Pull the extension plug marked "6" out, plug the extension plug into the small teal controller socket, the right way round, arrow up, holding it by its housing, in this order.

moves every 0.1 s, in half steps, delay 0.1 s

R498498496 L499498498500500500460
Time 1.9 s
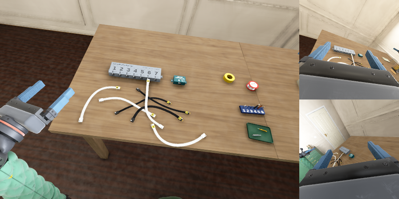C557 R641583356423507563562526574110e755645242 L442593317538507592590474465110e420711238

L503496503498500501460
L510494509493500503460
L521492519487500506460
L533490531479500507466
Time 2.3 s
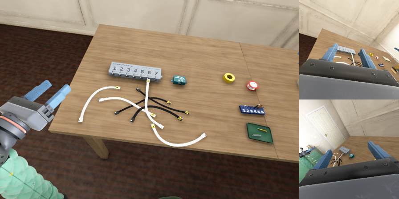C557 R641584356423507563562526574110e755645242 L444593319538511592590474466058e418709239

L545488543472500510500
L556486552468498512500e429392542
L560486557466498513500e439382555
R501496497 L559488555466500513500e452384559
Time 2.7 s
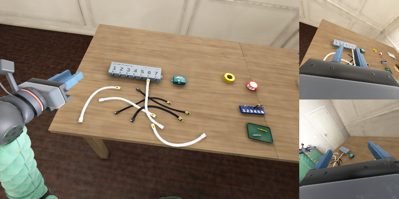C557 R641584356423507563562526574110e755645242 L455591330536533587593475472034e405691244

L558490551468500512500e449372542
L556494547472500510500e461384541
L551494545474500510500e498412569
R498498496 L558498553472500510500e528432597
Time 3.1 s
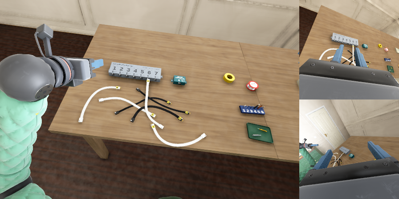C557 R641583356423507563562526574110e755645242 L467589341531556577595478478034e394665255

L569502561468500512500e546434613
L573508566466500513500e539424599
L572512564468500512500e534418581
L568520560470498511500e526414563
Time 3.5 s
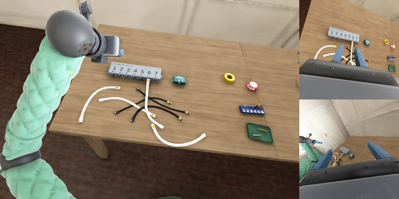C557 R641584357423507563562526574110e755644242 L482591355525575561597482483034e401649276

L571532561470500511500e521410552
L565544559470500511500e519412542
L563556558472500510500e524416540
L554568548474500510500e523428532
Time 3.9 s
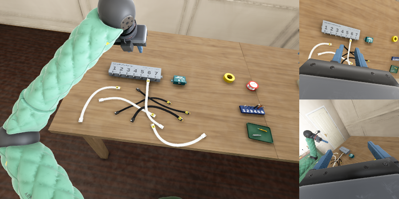C557 R641584356423507563562526574110e755644241 L497600369516589542598488488034e405629287

L547580543474500510500e525446531
L540590535475500509500e526460530
L534596527477500508500e528486529
L523600518477498508500e531508530
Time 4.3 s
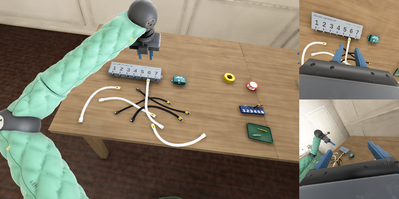C557 R641584357423507563562526574110e755644242 L508618378509597523599494490034e410615293

L516604512479498507500
L512602508481500506500
L508590503483500505500e524534520
L504574498486500504500e515502513
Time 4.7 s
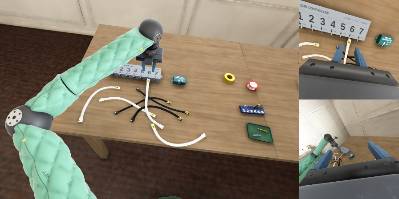C557 R641584357423507563562526574110e755644242 L511640381503600508600498491034e416620298

L502558495491500504500e508492508
L498538496495500502500
L499524498496500502500
L497514499498500501500
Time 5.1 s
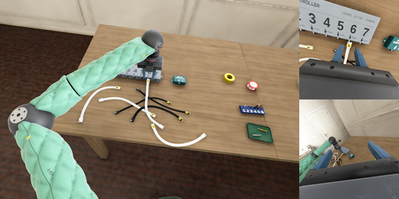C557 R641583356423507563562526574110e755644241 L512652381500600501600500491034e417620299

L497504497
L498500496
L499498498500500500500
hold
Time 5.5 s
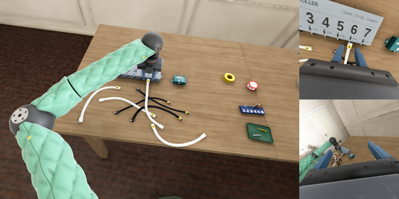C557 R641583356423507563562526574110e755644242 L512654381500600501600500491034e417621299

hold
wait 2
L498496496
L496494495
hold
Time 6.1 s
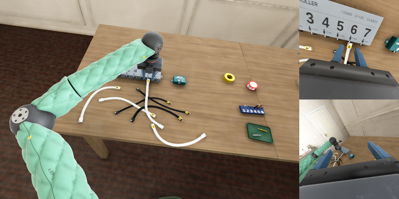C557 R641583357423507563562526574110e755644242 L512654381500600500600500491034e417621300

hold
hold
L499508498
L500520500
L500526500499502498500
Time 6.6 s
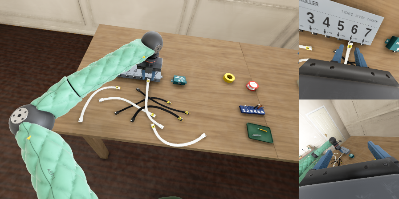C557 R641583356423507563562526574110e755644242 L512654381500600500600500491034e417621299

L500524500
L499518498
L499510498
hold
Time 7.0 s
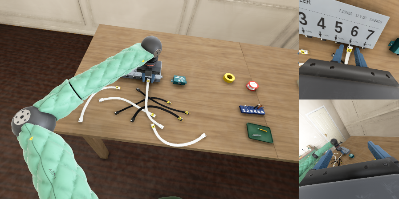C557 R641583357423507563562526574110e755644242 L512660381500600500600500490034e417624299

hold
L499498498500500500466
hold
hold
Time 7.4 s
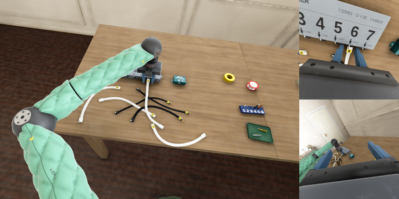C557 R641583356423507563562526574110e755644242 L512661381500600500600500490032e417624299

hold
L497496497
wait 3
L498496495
L496496491
L495496485
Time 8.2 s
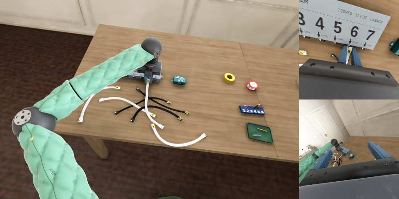C557 R641584357423507563562526574110e755644241 L512661381501600500600499490014e417624299

L495496478
L495496478
L496496482
hold
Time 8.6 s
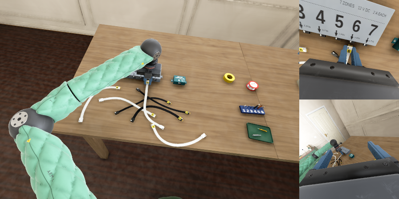C557 R641583356423507563562526574110e755644242 L511660378500600500600500490014e415624297

L498498496
hold
hold
L498486496
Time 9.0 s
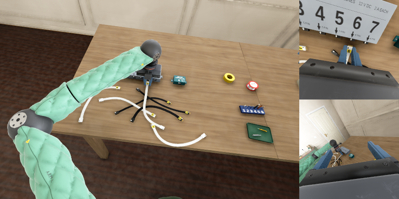C557 R641584357423507563562526574110e755644242 L511660377500600500600500490014e414624297

L499470494
L503448488
L512430484
L524418481e516446517
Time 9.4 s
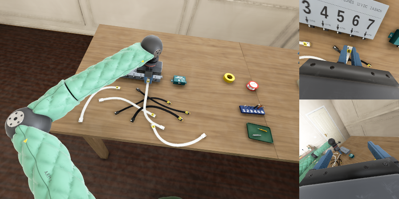C557 R641583357423507563562526574110e755644242 L512653375500600500600500491014e414622297

Re499498503 L538416481e522426521
L556420479e534428528
L572436479e542430532
L581460481e555448539
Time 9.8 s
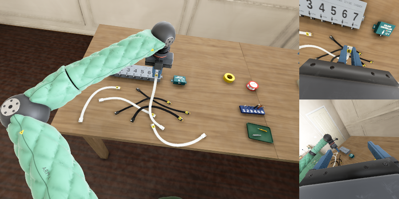C557 R641584356423507563562526574110e755644241 L522636371500600500600500490014e418608301

L590484482e561478545
L588520485e559508544
R498496496 L581544490
L566566495
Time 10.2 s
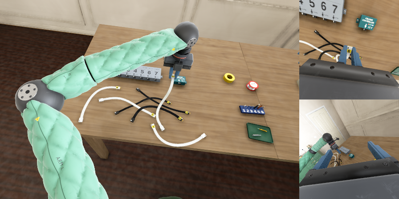C557 R641584357423507563562526574110e755644241 L541636368500600500600500490014e429601308

L552578499
L537578505
L524570509
L515558513
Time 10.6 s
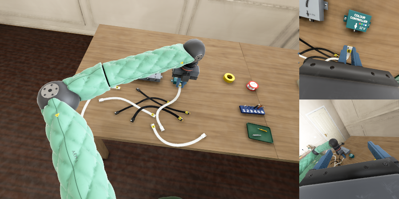C557 R641583356423507563562526574110e755644241 L552653369500600500600500491014e437609314

L506542515
L502522514
L501510513
L501502506
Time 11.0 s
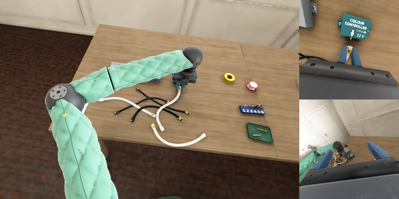C557 R641583356423507563562526574110e755644241 L553661372500600500600500490014e440614316

hold
L497496499
hold
hold
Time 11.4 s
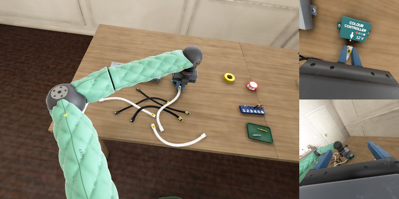C557 R641583356423507563562526574110e755644241 L554662373500600500600500490014e440614316

hold
L500498500
L500496504
L499496507
L499496507
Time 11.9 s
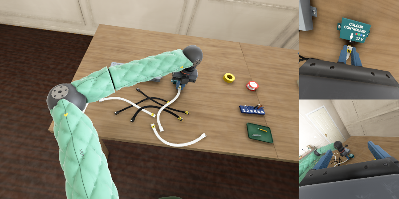C557 R641583356423507563562526574110e755644241 L554662374500600500600500490014e441614316

L501498506
L501498506
L499496507
L499498507
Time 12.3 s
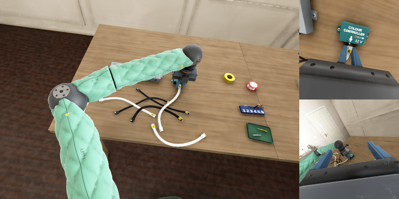C557 R641583356423507563562526574110e755644241 L554662376500600499600500490014e442614317

L500498509
L499498512
L499498512
L499498512
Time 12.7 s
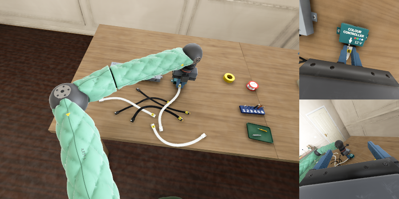C557 R641583356423507563562526574110e755644241 L554662376500600499600500490014e443614317

L500498509
hold
hold
L499498503
L497498499
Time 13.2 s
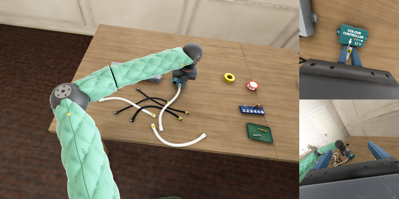C557 R641583356423507563562526574110e755644241 L554662377500600499600500491014e443614317

L498498496
hold
hold
hold
hold
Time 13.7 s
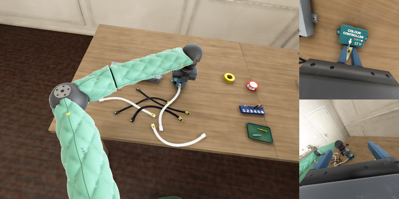C557 R641583357423507563562526574110e755644241 L554662377500600500600500490014e442614317

L498496496500500500520
hold
hold
hold
hold
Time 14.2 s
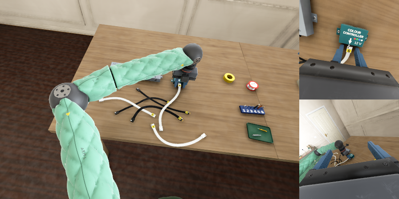C557 R641583356423507563562526574110e755644241 L554662377500600500600500490034e442614317

hold
L497496499
L499484498
L499466498500500500540
L499438498500500500540
